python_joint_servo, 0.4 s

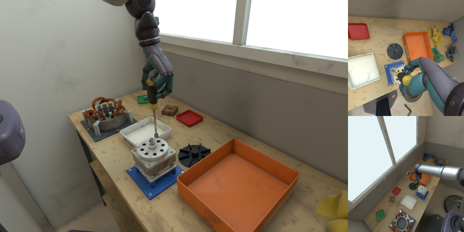R joints 24 28 6 90 -13 56 36, 510 -161 1120, -36 31 -88, 57 -68 -46, 33, tips 16 25 124, 24 71 125, 6 73 125, -10 42 56, -22 42 51. Torso joints 797. Base. Camera 221 -652 1360, 51 69 -51, 78 -62 -5
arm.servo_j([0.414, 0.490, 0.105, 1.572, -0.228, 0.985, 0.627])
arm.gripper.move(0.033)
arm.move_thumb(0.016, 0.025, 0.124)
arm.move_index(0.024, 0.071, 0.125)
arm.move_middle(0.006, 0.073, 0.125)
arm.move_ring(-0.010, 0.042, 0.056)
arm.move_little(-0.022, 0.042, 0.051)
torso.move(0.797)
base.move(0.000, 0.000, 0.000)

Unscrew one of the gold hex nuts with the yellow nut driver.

arm.servo_j([0.669, 0.522, 0.448, 1.577, -0.217, 0.931, -0.520])
arm.gripper.move(0.018)
arm.move_thumb(0.016, 0.039, 0.121)
arm.move_index(0.023, 0.061, 0.123)
arm.move_middle(0.006, 0.061, 0.122)
arm.move_ring(-0.010, 0.042, 0.057)
arm.move_little(-0.021, 0.041, 0.052)
